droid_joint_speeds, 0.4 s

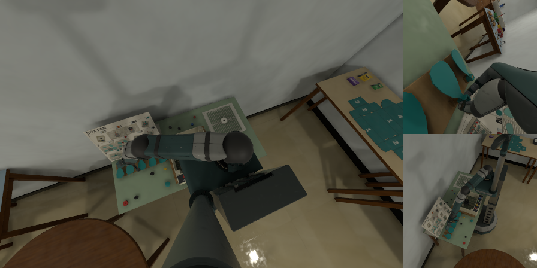R joints -65 94 58 -14 -31, 349 596 791, 35 0 -94, 1 100 0, 4, tips 15 32 125, 16 58 126, 7 44 67. Torso joints 865. Base. Camera -8 153 1791, 34 -13 -93, -37 -93 0

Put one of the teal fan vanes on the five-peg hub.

[0.00, -0.07, 0.09, -0.01, 0.00, 1.00, 0.000, 0.000, 0.000, 0.000, 0.000, 0.000, 0.000, 0.000, -0.006, 0.000, 0.000, 0.000, 0.000]
